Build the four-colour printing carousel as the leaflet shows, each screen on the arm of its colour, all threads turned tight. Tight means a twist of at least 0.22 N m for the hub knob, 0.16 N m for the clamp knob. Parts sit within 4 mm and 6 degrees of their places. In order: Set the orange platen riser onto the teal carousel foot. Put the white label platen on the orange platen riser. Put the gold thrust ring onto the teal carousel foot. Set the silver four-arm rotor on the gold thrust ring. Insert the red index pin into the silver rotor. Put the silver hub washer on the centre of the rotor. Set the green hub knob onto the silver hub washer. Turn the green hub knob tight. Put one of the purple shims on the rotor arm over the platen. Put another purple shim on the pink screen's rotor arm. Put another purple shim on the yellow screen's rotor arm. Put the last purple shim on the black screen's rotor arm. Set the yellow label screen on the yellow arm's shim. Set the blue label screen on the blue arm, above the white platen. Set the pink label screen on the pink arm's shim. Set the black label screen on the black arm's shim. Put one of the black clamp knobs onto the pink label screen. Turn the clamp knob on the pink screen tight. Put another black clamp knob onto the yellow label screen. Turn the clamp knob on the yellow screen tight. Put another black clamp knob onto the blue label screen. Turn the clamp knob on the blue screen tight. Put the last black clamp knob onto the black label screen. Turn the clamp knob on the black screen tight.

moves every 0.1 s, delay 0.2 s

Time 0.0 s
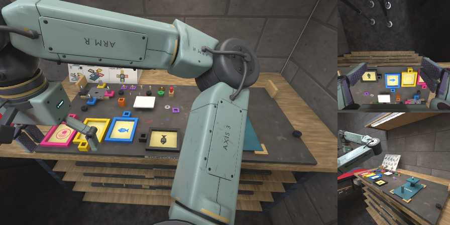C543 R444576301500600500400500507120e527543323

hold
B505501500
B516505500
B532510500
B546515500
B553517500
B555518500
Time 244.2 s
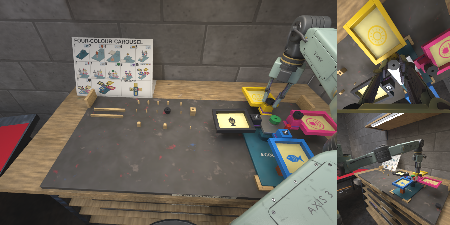C543 R596600371500600500572500431027e577556285

R500500500500559500500
R500499500500559500500
R500499500500559500500
R500499501500559499500
R500499501500560499500
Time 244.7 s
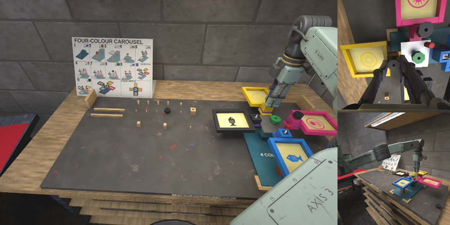C543 R596600371500600500476500403027e577553284

R499499500500560500500
R499499500500556500500
R500499500500536500500
R500499500500515500500
hold
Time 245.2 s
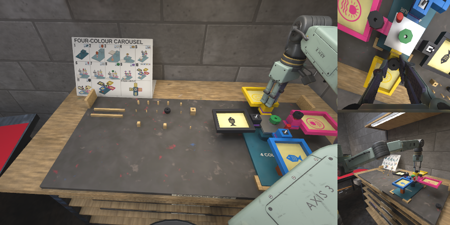C543 R596600371500600500404500470027e575550284

hold
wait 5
R500498500500498500510
R500498500500493500508
R500499500500476500500
R500501500500457500500
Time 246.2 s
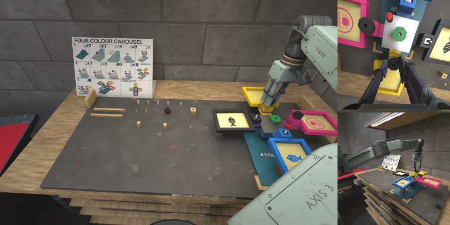C543 R596599371500600500402500482028e575550284

R500501500500447500500
R500500500500445500500
R500500500500444499500
R500500500500445500500
R500500500500444500500
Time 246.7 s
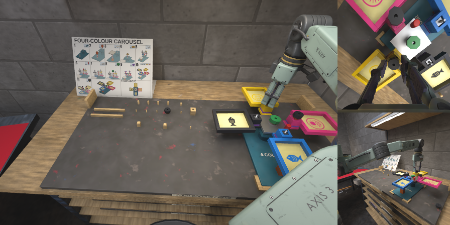C543 R596599371500600500436500423035e576552284

R500500500500445500500
R500500500500445500500
R500500500500446500500
R500501500500445500500
R500500500500445500500
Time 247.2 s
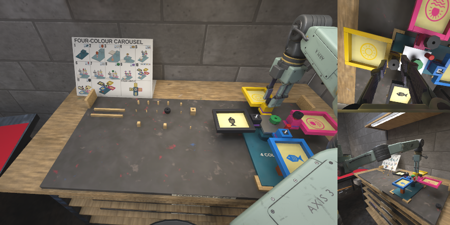C543 R596599371500600500529500404035e577554284

R500500500500445500500
R499500500500446500500
R500500500500444500500
R500500500500445500500
R500500500500444500500
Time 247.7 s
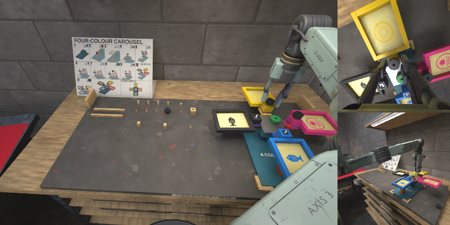C543 R596599371500600500595500469035e577556285

R500500500500445500500
R500500500500444500500
R500500500500445500500
R500500500500445500500
R500500500500444500500
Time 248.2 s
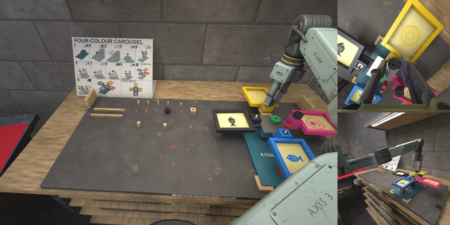C543 R596599371500600500579500562035e578558285

R500500500500445500500
R500501500500444500500
R500500500500445500500
R500500500500444500500
R500500501500445500500
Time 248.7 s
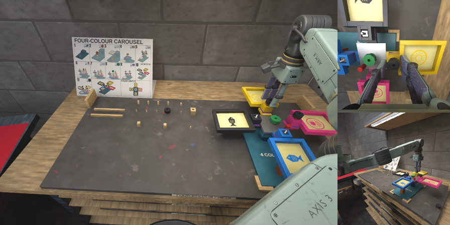C543 R596599371500600500494500600035e578560285

R500500500500447500465
R500500500500466500500
R500501500500488500500
R500501500500519500500
R500501500500544500500
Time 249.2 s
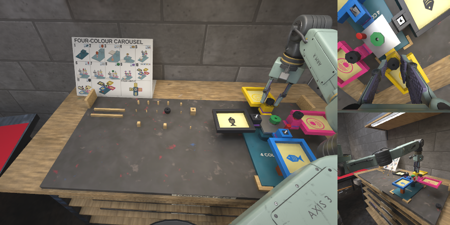C543 R596599371500600500419500559030e579561285

R500501500500557500500
R500501500500560500500
R500501500500560500500
R500501500500560500500
R500501500500559500500
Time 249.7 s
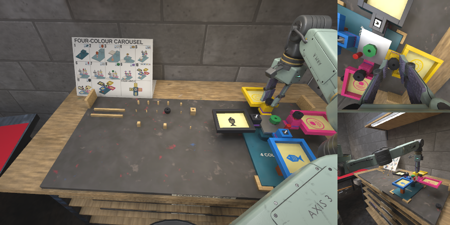C543 R596599371500600500474500597027e578560285

R500501500500559500500
R500501500500559500500
R500501500500558500500e500501500
R500501500500559500500
R500501500500560500500
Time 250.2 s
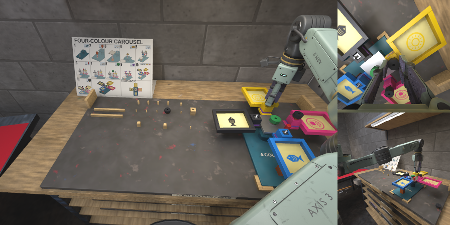C543 R596599371500600500571500570027e578558285

R500500500500560500500
R500500500500560500500
R500500500500559500500
R500500500500559500500
R500500500500558500500
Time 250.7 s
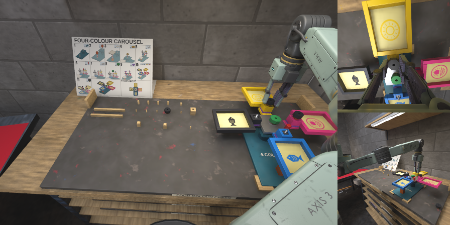C543 R596599371500600500596500474027e578557285

R500500500500558500500
R500500500500559500500
R500500500500560500500
R500500500500559500500
R500500500500559500500
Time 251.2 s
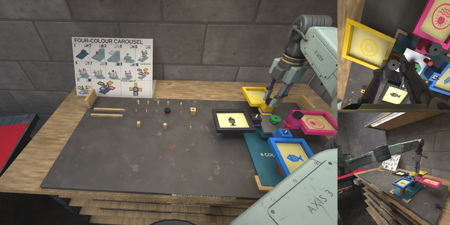C543 R596599371500600500525500403027e577555285

R500500500500559500500
R500500500500558500500
R500500500500559500500
R500500500500556500500
R500500500500536500500
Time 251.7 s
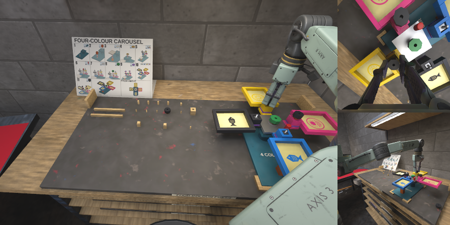C543 R596599371500600500429500430027e576552284

R500500500500515500500
hold
hold
hold
hold
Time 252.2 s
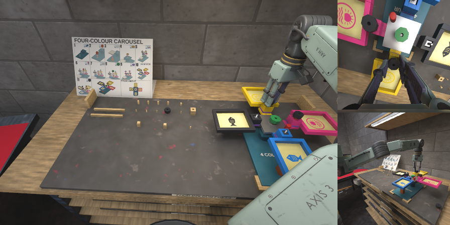C543 R596599371500600500403500476027e575550284

hold
R500501500
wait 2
R500501500500498500510
R500501500500493500508
R500501500500475500500
R500500500500457500500
R500500500500448500500
R500500500500446500500
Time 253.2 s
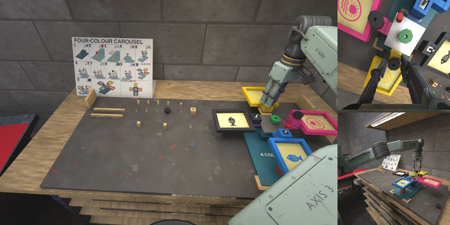C543 R596600371500600500411500454035e576551284

R500500500500445500500
R500500501500445500500
R500500501500444500500
R500500500500444500500
R500500500500445500500
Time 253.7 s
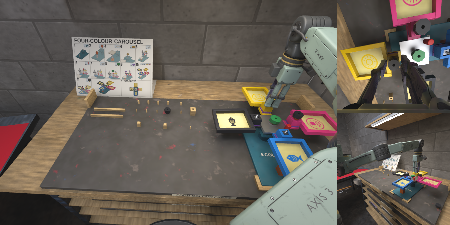C543 R596600371500600500488500401035e577553284

R500500500500445500500
R500500500500446500500
R500500500500444500500
R500500500500445500500
R500500500500444500500
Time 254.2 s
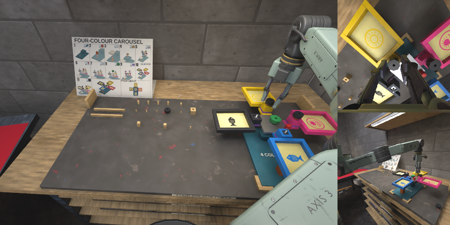C543 R596600371500600500575500434035e577556285

R500500500500445500500
R500500500500444500500
R500500500500444500500
R500500500500446500500
R500500500500445500500
